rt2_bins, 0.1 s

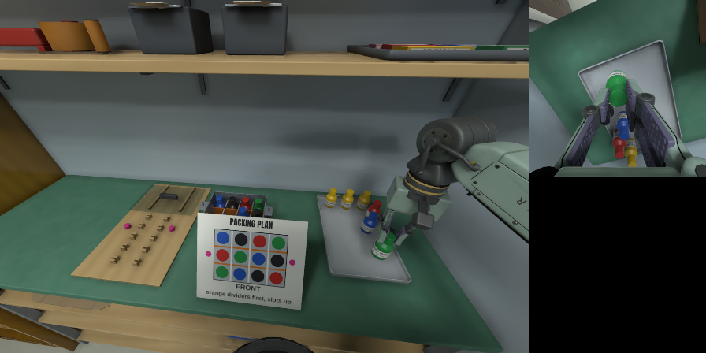R 543 -260 153, 0 0 -100, 35 94 0, 22. Base. Camera 242 9 526, 80 9 -60, 11 -99 0

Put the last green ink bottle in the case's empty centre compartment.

0 134 143 135 128 128 131 220 128 128 128
